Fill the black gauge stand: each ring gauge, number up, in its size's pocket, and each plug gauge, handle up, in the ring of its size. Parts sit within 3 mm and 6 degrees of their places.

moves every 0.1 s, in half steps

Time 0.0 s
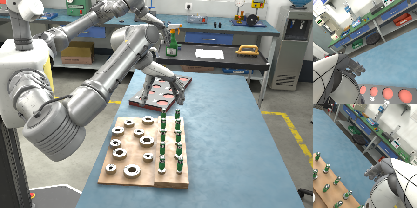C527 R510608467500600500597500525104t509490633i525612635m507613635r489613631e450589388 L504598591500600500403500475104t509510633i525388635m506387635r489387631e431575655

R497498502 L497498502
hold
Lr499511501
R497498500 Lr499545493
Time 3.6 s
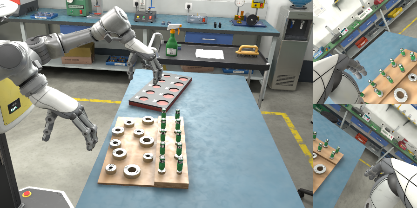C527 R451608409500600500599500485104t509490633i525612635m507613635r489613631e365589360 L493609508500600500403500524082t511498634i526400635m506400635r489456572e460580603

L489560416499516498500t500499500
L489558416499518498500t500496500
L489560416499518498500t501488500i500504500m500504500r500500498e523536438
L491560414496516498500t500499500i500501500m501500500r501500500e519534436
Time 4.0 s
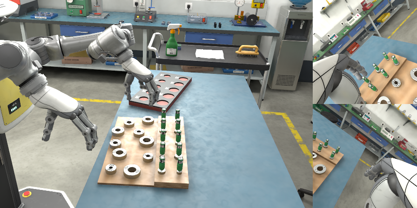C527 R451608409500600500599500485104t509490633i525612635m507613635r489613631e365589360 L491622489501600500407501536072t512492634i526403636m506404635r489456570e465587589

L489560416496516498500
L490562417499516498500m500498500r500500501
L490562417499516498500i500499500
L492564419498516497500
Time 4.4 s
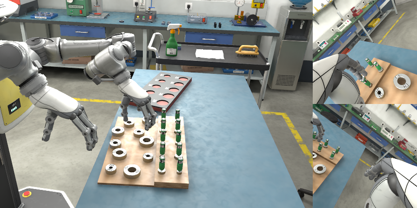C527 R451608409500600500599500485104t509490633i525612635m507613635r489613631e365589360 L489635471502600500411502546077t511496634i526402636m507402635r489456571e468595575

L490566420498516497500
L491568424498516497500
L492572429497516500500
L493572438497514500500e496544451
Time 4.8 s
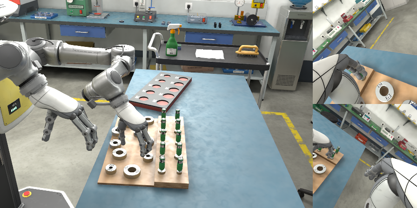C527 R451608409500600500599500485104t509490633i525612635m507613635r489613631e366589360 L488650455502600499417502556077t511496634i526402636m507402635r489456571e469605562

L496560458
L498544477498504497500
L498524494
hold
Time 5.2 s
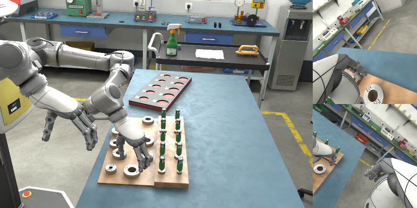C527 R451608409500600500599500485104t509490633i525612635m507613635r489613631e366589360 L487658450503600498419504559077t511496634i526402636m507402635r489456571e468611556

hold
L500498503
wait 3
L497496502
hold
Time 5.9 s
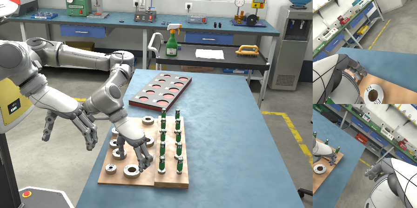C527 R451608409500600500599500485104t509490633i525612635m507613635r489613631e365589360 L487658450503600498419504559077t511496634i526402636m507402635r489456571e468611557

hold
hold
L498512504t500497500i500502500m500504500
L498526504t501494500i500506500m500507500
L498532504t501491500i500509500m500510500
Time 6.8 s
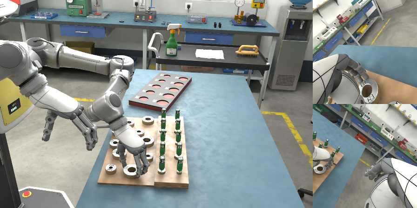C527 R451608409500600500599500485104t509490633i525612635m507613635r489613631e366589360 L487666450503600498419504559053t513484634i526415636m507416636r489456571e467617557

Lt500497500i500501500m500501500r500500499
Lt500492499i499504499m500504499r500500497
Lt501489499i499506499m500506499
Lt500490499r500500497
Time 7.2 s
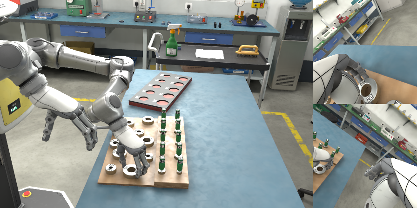C527 R451608409500600500599500485104t509490633i525612635m507613635r489613631e365589360 L487667451503600498419504559051t513483634i525416635m507416635r489456569e467617557

Lt500488499i500507500m500507499r500500497
Lt500488499r500500497
L500494503t500488498i500507499r500500497
L500478503t500488499r500499497
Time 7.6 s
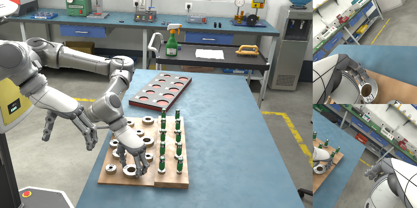C527 R451608409500600500599500485104t509490633i525612635m507613635r489613631e365589360 L487667451503600498419504559050t513483634i526417636m507417636r489456565e467617557

L500456510500496500500t500488498i499506499r500499497
L506432531500492500500t500488498r500499497e506458518
L511422554500488500500t500487498e507450540
L516426581500484500500t500488498r500499498e507452560
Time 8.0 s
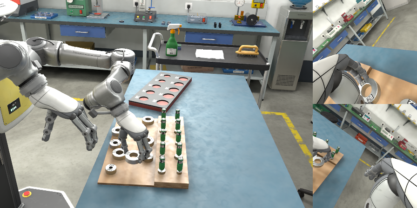C527 R451608409500600500599500485104t509490633i525612635m507613635r489613631e365589360 L489654458503600498415504553050t513484634i526417635m507417636r489455561e468610562

L520440597500482500500t500488498e504464575
L525456606500480500500t500488498r500499499e500476583
L524462609500480500500t500488498e495478586
L522474613501480502500t500488499
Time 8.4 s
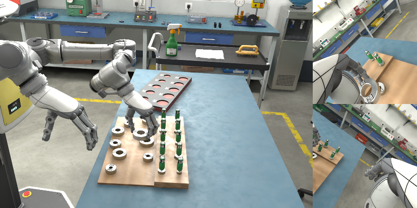C527 R451608409500600500599500485104t509490633i525612635m507613635r489613631e365589360 L494646477504600498410505543050t513484634i526417635m507417636r489454560e468604579

L524480615501482502500t500488499
L525484614501482502500t500488499
L526486615501480502500t500487498
L525490614500480500500t500487498e471488582
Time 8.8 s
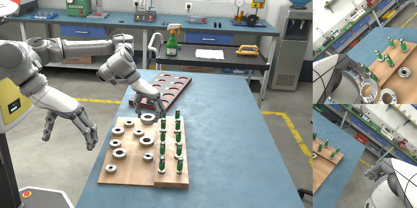C527 R451608409500600500599500485104t509490633i525612635m507613635r489613631e365589360 L499643500503600498405504530050t513484634i526417635m507417636r489454560e465603598

L524492615502480499500t500488498
L524494615503482500500t500488498
L525494614501482502500t500488498
L525498614500480500500t500488499
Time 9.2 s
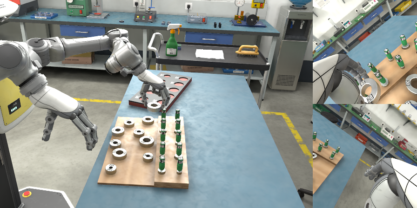C527 R451608409500600500599500485104t509490633i525612635m507613635r489613631e365589360 L505642523503600499401503517050t513484634i526417635m507417636r489454560e457601616

L525498614500480500500t500488499e456492568
L524500612500482500500t500488499e454490565
L525498614502482499500t500487498e453490560
L524502612502480499500t500488498e454492555
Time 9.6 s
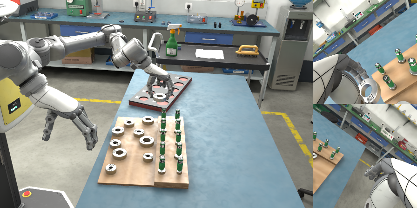C527 R451608409500600500599500485104t509490633i525612635m507613635r489613631e365589360 L511642547504600499400504503050t513484634i526417635m507417636r489454560e447599631

L524502612500480500500t500488498e453490550
L524504612500480500500t500488498e455492544
L524506612502480499500t500488498e457496540
L524510612502482499500t500488498e458496537
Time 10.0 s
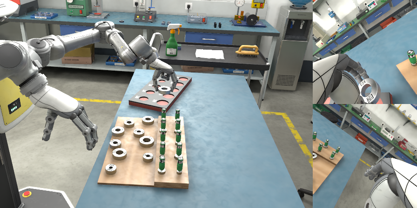C527 R451608410500600500599500485104t509490633i525612635m507613635r489613631e365589360 L517644573504600500401504487050t513484634i526417635m507417636r489454560e437597641

L523516610500482500500t500488499e461498532
L522524606500482500500t500488499e468502524
L520530597502484499500t500488499e474504519
R497498500 L514534569502488499500t500488498e486510511
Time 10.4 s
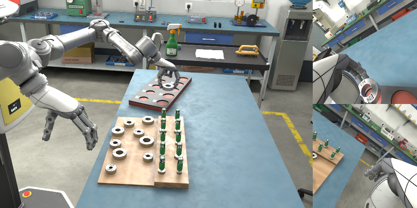C527 R451608410500600500599500485104t509490633i525612635m507613635r489613631e365590360 L522650594503600501403504475050t513484634i526417635m507417636r489454560e429597647

L508534541t500488498
L502524516500496500500t500488498
Lt500488499
Lt500488499
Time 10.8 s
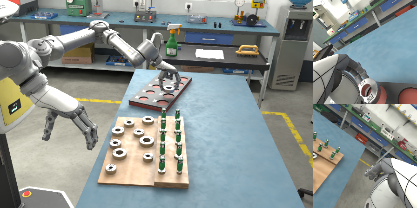C527 R451608410500600500599500485104t509490633i525612635m507613635r489613631e365590360 L523655598503600501404503473050t513484634i526417635m507417636r489454560e428599648

Lt500488499
Lt500488498
Lt500488498
Lt500488498
L498494497t500488498
Lt500488499
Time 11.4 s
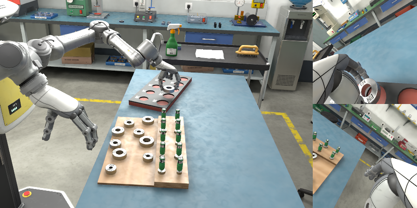C527 R451608410500600500599500485104t509490633i525612635m507613635r489613631e365590360 L523655597503600501404503473050t513484634i526417635m507417636r489454560e428599648

Lt500488499
Lt499488499
Lt500488498
L498502501t499488498m500506498
L498514501t499488498
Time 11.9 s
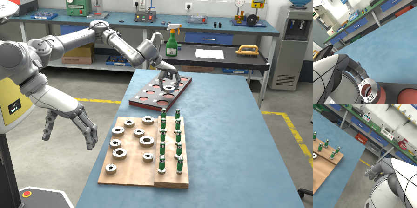C527 R451608410500600500599500485104t509490633i525612635m507613635r489613631e365590360 L523655597503600501404503473050t513484634i526417635m507417635r489454560e428599648

L497522500t499488498
L497524500t499488499
L498520501t499488499
L498516501t499488499
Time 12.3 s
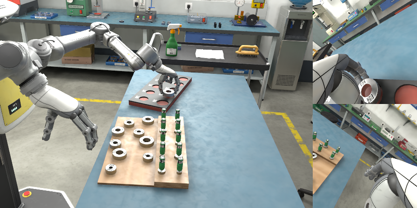C527 R451608410500600500599500485104t509490633i525612635m507613635r489613631e365590360 L523660597503600501404503473050t513484634i526417635m507417635r489454560e428602648

L497510500t499487499
L497508500t499487499
L497504500t499487498
Lt499488498
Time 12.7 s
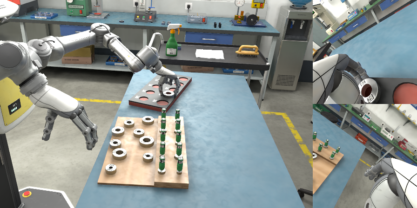C527 R451608410500600500599500485104t509490633i525612635m507613635r489613631e365590360 L523662597503600501404503473050t513484634i526417635m507417635r489454560e428603648

Lt499488498
Lt499488499
Lt499488499
Lt500494500i500503500m500503500
Lt500500499i500501500m500501500
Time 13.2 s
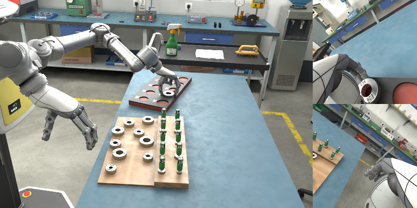C527 R451608410500600500599500485104t509490633i525612635m507613635r489613631e366590360 L523662597503600501404503473051t513484634i526416636m507417636r489454560e428603648

Lt500501500i500499500m500499500
L498498501t500501500
L498490501t500501500i500499500m500499500
L497476500502502499500t500501500i500499500m500499500
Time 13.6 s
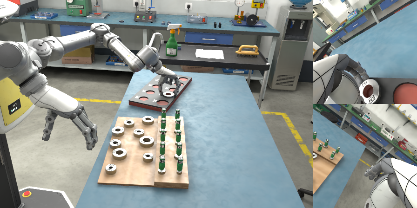C527 R451608410500600500599500485104t509490633i525612635m507613635r489613631e366590360 L523661597503600501404503473054t513486634i526415636m507416635r489454560e428603648

L494460489502504499500t499505500i500495500m500495500r500500501
L487448472500506500500t499507500i500491500m500491500r500502505
L479446448500508500500t499507500i500491500m500490500r500501506
L468456424500512500500r500501506
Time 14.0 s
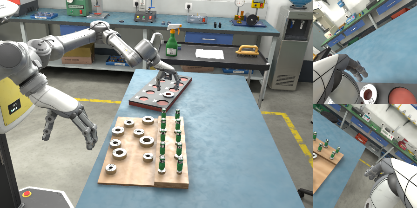C527 R451608410500600500599500485104t509490633i525612635m507613635r489613631e366590360 L520652590504600501403504478070t512493634i526406636m507406635r489455565e429599648

L462466406500516500500r500501506e527492480
L459476398500516500500e534496475
L459482398500516500500r500501503e537500472
L458488397498516501500
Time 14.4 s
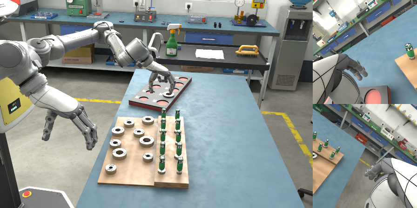C527 R451608409500600500599500485104t509490633i525612635m507613635r489613631e365589360 L513647571504600501401504488073t511494634i526405636m507404635r489456571e435598643

L459488398498516501500
L457492400498516501500
L458494397500516500500
L458496397500516500500e551506444
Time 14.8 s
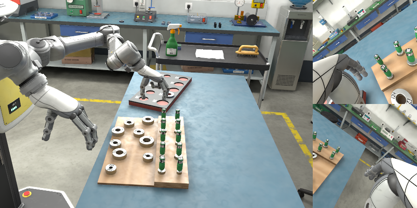C527 R451608409500600500599500485104t509490633i525612635m507613635r489613631e365589360 L504646550504600500400504499073t511494634i526405636m507404635r489457571e444601634

L459496398500516500500
L457498400498516501500
L456498398498516501500
L456500398498518501500
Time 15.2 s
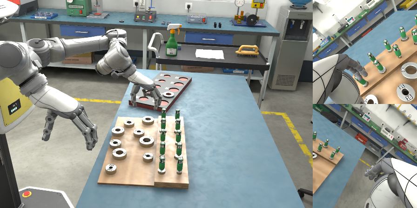C527 R451608409500600500599500485104t509490633i525612635m507613635r489613631e366590360 L494646526504600500401504512073t511494634i526405636m507404635r489457571e454602620

L459502398500518500500
L460502400500516500500e543508418
L459506398500516500500e538506411
L457506400498516501500e534506412
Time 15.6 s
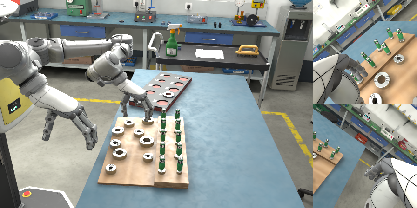C527 R451608409500600500599500485104t509490633i525612635m507613635r489613631e365589360 L486647504504600500403504524073t511494634i526405636m507404635r489457571e463604603

L457512400498516501500e529512408
L458514401498516501500
L458520404499516498500
L462528409499516498500
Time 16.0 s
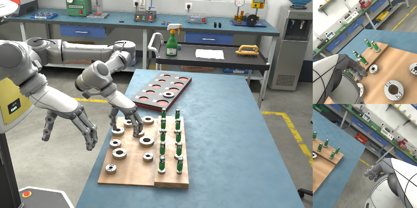C527 R451608409500600500599500485104t509490633i525612635m507613635r489613631e365589360 L477651483504600500406503535073t511494634i526405636m507404635r489457571e468607583

L469534428497512500500
L479536456497508500500
L490528480e500516480
L495514494
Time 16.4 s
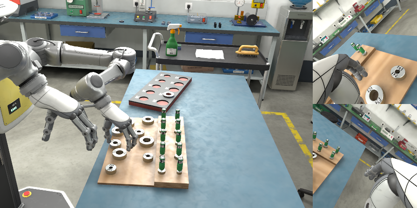C527 R451608409500600500599500485104t509490633i525612635m507613635r489613631e365589360 L474657474504600499408504539073t511494634i526405636m507404635r489457571e469612573

L498502501
hold
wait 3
L498498504
L498498507
